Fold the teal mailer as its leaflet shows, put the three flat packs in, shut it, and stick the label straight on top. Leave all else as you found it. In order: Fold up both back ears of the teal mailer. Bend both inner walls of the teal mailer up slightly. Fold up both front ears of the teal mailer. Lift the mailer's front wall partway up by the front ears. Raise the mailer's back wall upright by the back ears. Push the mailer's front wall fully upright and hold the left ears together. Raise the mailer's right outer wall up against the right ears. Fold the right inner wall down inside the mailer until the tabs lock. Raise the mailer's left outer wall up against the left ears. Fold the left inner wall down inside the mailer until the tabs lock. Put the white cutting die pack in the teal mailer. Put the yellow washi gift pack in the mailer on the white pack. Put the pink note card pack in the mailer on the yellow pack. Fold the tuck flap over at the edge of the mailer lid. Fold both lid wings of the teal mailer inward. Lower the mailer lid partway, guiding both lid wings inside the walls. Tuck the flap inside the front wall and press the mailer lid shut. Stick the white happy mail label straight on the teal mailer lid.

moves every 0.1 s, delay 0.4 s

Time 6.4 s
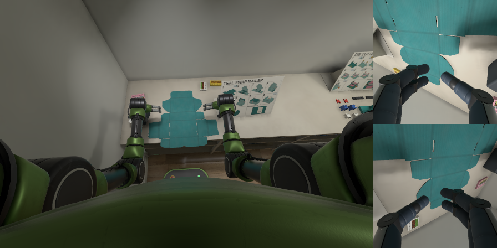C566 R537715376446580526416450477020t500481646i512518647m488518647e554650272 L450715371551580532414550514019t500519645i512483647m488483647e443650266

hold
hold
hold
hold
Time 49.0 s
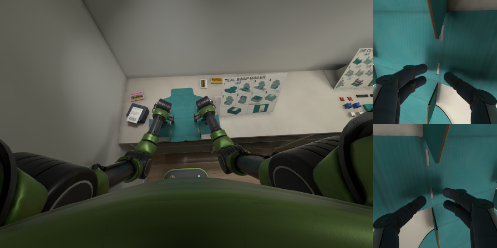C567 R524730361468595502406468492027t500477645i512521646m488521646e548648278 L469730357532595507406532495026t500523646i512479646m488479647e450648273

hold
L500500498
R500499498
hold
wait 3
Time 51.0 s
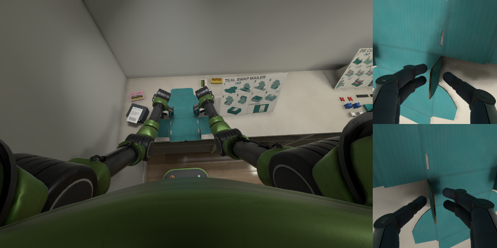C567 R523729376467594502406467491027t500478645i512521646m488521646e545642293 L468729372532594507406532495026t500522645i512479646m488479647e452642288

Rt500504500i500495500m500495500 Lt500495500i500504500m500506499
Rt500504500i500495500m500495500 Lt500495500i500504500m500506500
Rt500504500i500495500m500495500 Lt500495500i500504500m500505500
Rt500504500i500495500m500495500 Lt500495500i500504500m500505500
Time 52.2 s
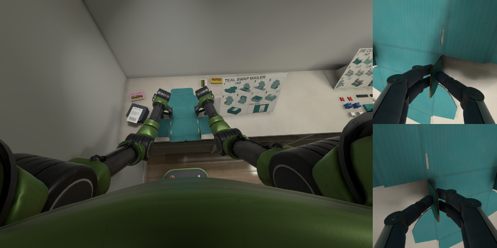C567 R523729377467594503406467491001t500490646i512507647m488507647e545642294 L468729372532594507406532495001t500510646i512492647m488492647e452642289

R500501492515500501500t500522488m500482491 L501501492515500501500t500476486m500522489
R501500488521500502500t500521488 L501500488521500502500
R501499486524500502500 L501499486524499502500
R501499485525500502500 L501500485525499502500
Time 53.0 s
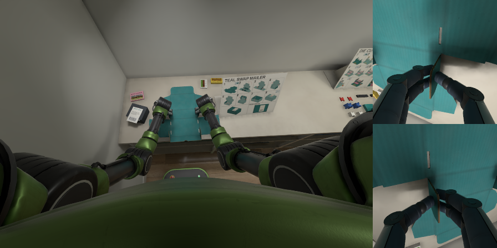C566 R523728375466591524406469484000t500492644i512506645m488506646e547647281 L468729370530591529405531502000t500507644i512493646m488493647e450647275

R500502485524500502500 L502502485524501501500
R500502488518499502500 L502502488518501501500t500478487m500523487
hold
Rt500520489i500481491m500481490
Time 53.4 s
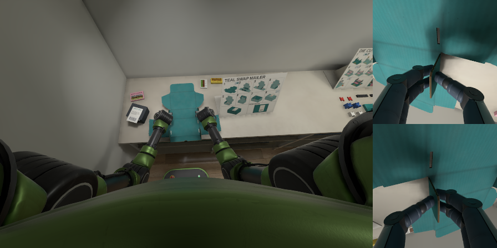C566 R523728372464580548407473476000t500493643i512507645m488506646e551651265 L468728368528580553404527509000t500506644i512492646m488493647e447651260

hold
hold
hold
R500502492501500500500t500516492i500485493m500484492 L501503492501500500500t500482491i500515493m500520490
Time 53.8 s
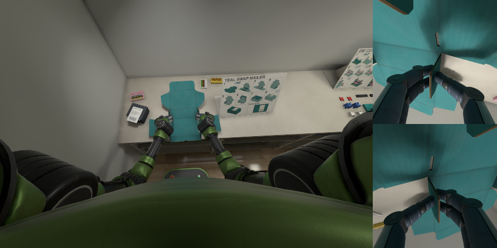C566 R523728369462569561407476471000t500493643i512507645m488506646e555651255 L469728365527569567404524515000t500506644i512492646m488493647e445651251

R500504485t500513494i500487494m500486493 L502504485500500500500t500485493i500513494m500518491
R501506481495500499500t500511495i500488495m500488494 L502506481495500499500t500487494i500511495m500516492
R501508480488500499500t500510496i500489495m500489494 L502508480488500499500t500488495i500510496m500515493
R501510483482500498500t500509497i500490496m500489495 L502510483482500499500t500489496i500509496m500514493
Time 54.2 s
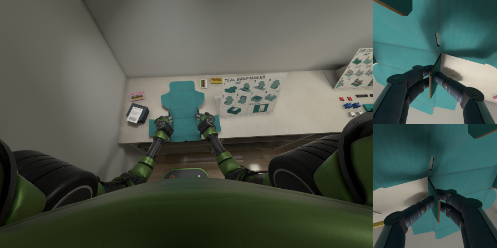C566 R523728369462569562408476470000t500492643i512507646m488506646e555651254 L469728365527569567404524515000t500507644i512492646m488493647e444651250

R501512486478500498500t500508497m500490495 L501512486479500499500t500490496
R500513488477500498500t500507498m500490496 L502514489477500498500t500491497i500509496
R500513490476500498500t500506498 L502514490476500498500t500492497
R499514491476500499500 L502515491476501498500
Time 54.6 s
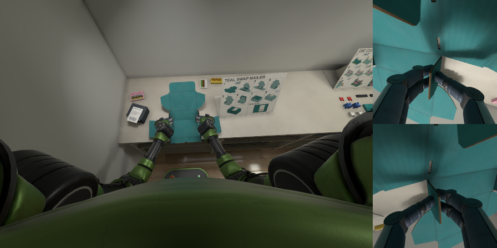C566 R523729364463574556407474473000t500492643i512507646m488507646e555651253 L469729360528574561404526513000t500507644i512492646m488492647e444651249

R499514492477500499500 L502514492477501498500
R499511494483499499500t500505499 L502511494483500498500t500493498
L501507496490500499500
hold
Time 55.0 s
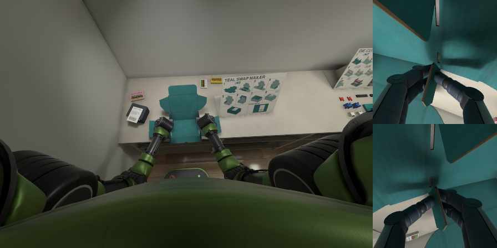C566 R523732361465585540407471479000t500493644i512507647m488507646e554651257 L470732357529585545405529507000t500506644i512492647m488492647e445651252

hold
hold
hold
hold
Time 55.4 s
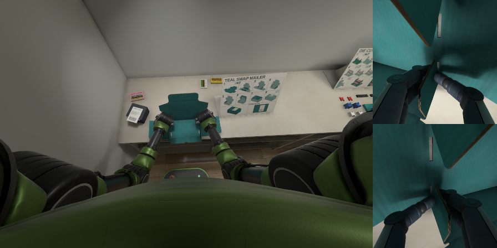C566 R523734358465591524407469483000t500492644i512508647m488507646e552651264 L471734354530590530405531502000t500507645i512491647m488492647e447651259

Rt500512494i500485492m500487493 Lt500496499i500505498m500507497
Rt500520489i500479488m500481490 Lt500501500i500501500m500501500
Rm500480490 Lt500502500i500498500m500499500
Ri500479488 Lt500503500i500497500m500498500
Ri500478488 Lt500504500i500496500m500496500
Lt500509500i500493500m500492500
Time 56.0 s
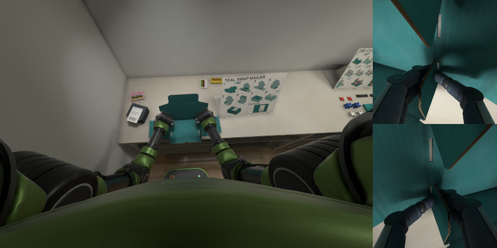C566 R523734358465591524406469483000t500493644i512507646m488507645e551651264 L471734354530591530405531502000t500507645i512490647m488492647e447651259

Lt500512500i500491499m500489499
hold
R500502498 Lm500495500
hold
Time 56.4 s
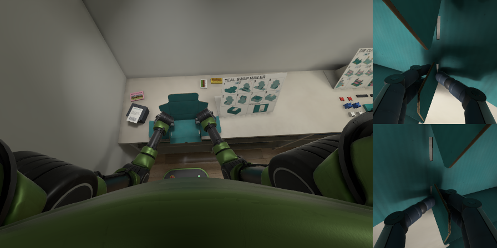C566 R523734358465591524406469483000t500493643i512507646m488506646e551651264 L470735354530591529405531502006t500511645i512487647m488489647e447651259

L499493499498500498500
L497481497495501496500t500502501
L496471496492502491500
Rt500518491 L495466495491503486500
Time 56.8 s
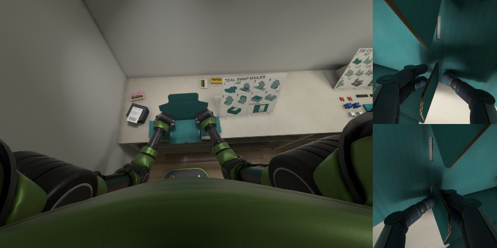C566 R523734358465591524406469483000t500493643i512507646m488506646e551651264 L470735354530591529405531502024t500521645i512480646m488479647e447651259

L495467493490503481500t500492500i500508500m500509500
L494470491491503479500t500496499i500502500m500503499
L493474485491503477500t500488496i500508498m500509497
L491479477492503477500t500495500i500505500m500505500
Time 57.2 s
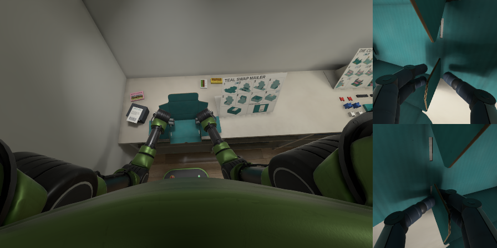C566 R523734358465591524406469483000t500493643i512507646m488506646e551651264 L470728353538590522408539501026t500523646i512479646m488479647e446651258

L491484470493502476500t500497501i500504501m500503501
L492490466494502476500t500499502i500502501m500502501
Ri500477487 L494497463496501476500t500497499i500503499m500503499
L498503463498501477500t500486494i500511496m500511496
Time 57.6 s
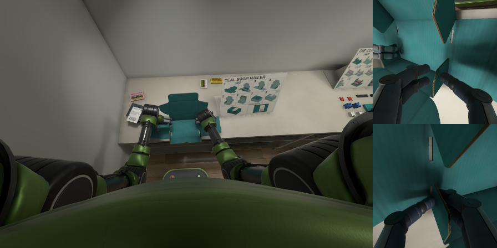C566 R523734358465591524406469483000t500493643i512507646m488506646e552651264 L468719348559580512420560498009t500513644i512486645m488487645e445651257

L500506469500500481500t500496498i500503499m500502499
L501505480501500488500t500493497i500506498m500505498
Lt500507503i500496502m500496502
L501501496500500498500t500506503
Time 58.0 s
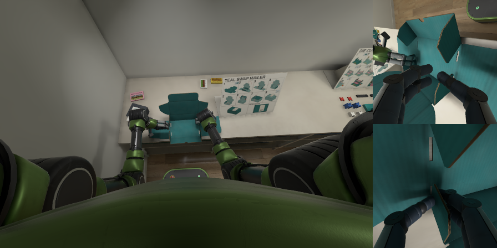C566 R523734358465591524406469483000t500493643i512507646m488506646e552651264 L466717337578562507438579496001t500509644i512490645m488491645e444651250

Lm500496502
hold
R500502498500500500500
R500504497504500500500 L503502494500501500500
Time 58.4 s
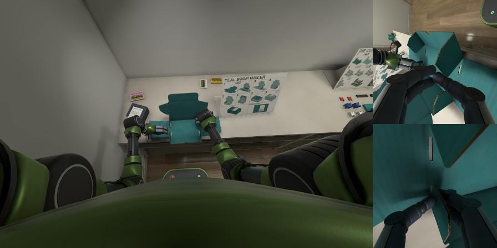C566 R523734358465591524406469483000t500493643i512507646m488506646e552651264 L467718333584553507447585496000t500509644i512491646m488492646e445651247

R501505496508500501500 L506504489
R501506494511500501500t500517491i500477486m500480489 L510506489
R500507494512500501500 L512505492500501500500
R500507494513500501500 L510505497
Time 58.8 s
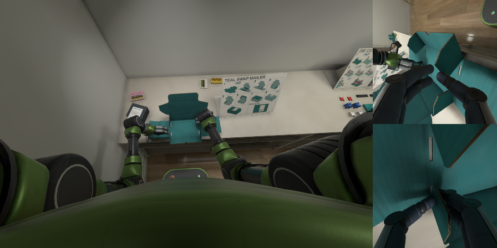C566 R523734358465591524406469483000t500493643i512507646m488506646e552651264 L467718332585553507447585496004t500511645i512490646m488490646e445651247

R500507495512500501500 L506505499
R500506495509500501500 L503506501
L501505501
L500504500
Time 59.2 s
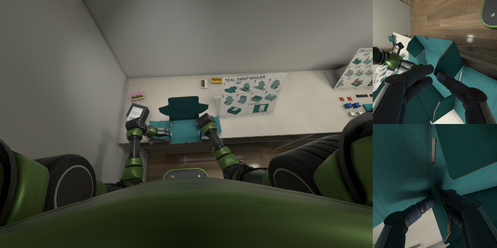C566 R523735358465586537407471479000t500493643i512506646m488506646e554651258 L470720330585553506447585497004t500511645i512490646m488490646e445651245

L500503501
L499502505i500504499
L498502510
L497502513i500506498
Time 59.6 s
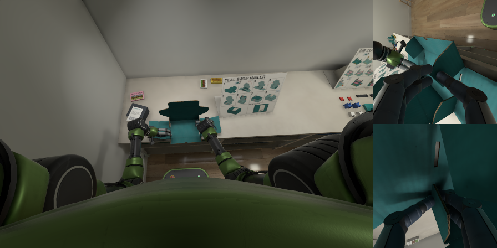C566 R523736357464583544407471477000t500492643i512506646m488506646e555651254 L471722330585553505447585497006t500511645i512487647m488490646e445651246

L497502515i500507498
L496503516i500509498
L496504515
Rt500517492 L496504515502500501500i500510497
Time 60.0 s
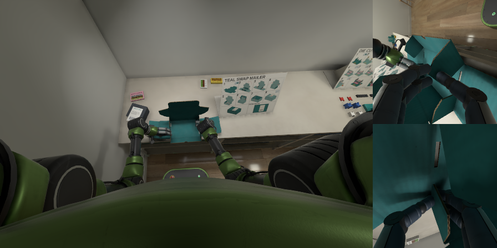C566 R523736357464582544407471477000t500492643i512506646m488506646e555651254 L470722332585553505447585497007t500511645i512485648m488490646e444651249

L495505513503500501500i500511496
L495506513504500501500i500511496
L496507512505500501500i500511496
L496508511505500501500i500511497
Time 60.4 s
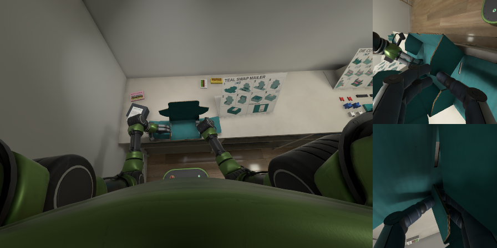C566 R523736357464582544407471477000t500492643i512506646m488506646e555651254 L469723338585553506447585497006t500511645i512486648m488490646e443651254

L497508510505500501500
L501507507505500501500
L505506504503500500500
L506506501500500497500
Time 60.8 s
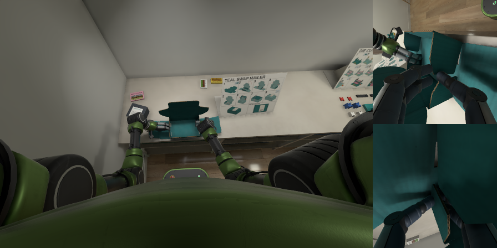C566 R523736357464582544407471477000t500492643i512506646m488506646e555651254 L468724342585553508447585500005t500511645i512488647m488490646e443651257

L505507500497500493500
L502509500494501490500
L500509499493501488500
L499508499494501491500i500509496
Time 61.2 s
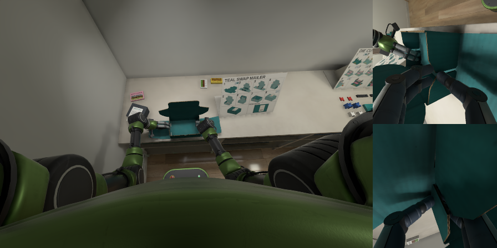C566 R523736357464582544407471477000t500492643i512506646m488506646e555651254 L468726345585552510448585504005t500512645i512490647m488490646e443651259

hold
hold
L501503497m500504499
Li500512496m500506499
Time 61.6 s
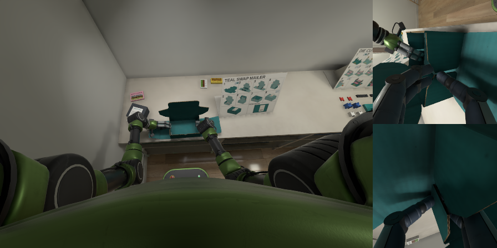C566 R523736357464582544407471477000t500492643i512506646m488506646e555651254 L469727346590543507457590499006t500512645i512489647m488488647e441650264

Li500512495
Rt500508497i500488494m500489495 Lm500507498
Rt500501500i500499500m500499500 Li500513495m500508498
Rt500499500i500501500m500501500 Lm500508497
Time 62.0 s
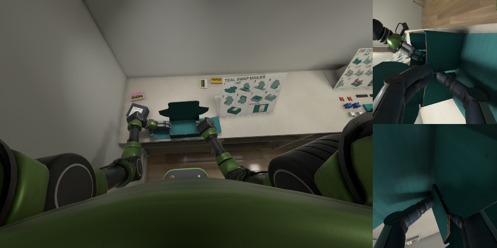C566 R523736357464582544407471477000t500492643i512506646m488506646e555651254 L469728346591540506460591498008t500512645i512488647m488486648e440649268

Rt500497500i500503500m500503500 Lt500500501m500509497
Rt500496500i500503500m500503500 Li500513495
Rt500491501i500510500m500509500 Lm500509497
Rt500486501i500514500m500511500 Li500514495m500510497
Rt500484502i500514500 Lm500510497
Rt500482502i500506500 Lm500510496
